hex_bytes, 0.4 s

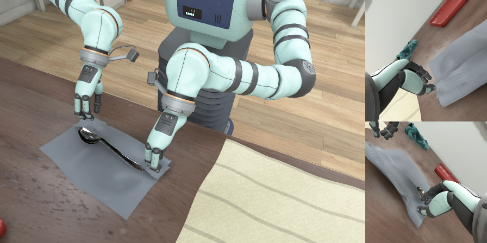R -174 468 490, 2 100 -3, -36 -2 -93, 14, tips 13 26 104, 18 53 105, 3 53 105. L -9 461 353, 0 100 0, 37 0 93, 12, tips 13 -27 105, 18 -52 106, 4 -52 105. Base. Camera 519, 7 70 71, 100 -9 0

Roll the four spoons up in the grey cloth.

7AD7FC7BA8407A8815D1C8008008008008008008008008008167F78118107EA800D93800800800800800800800800800800800800
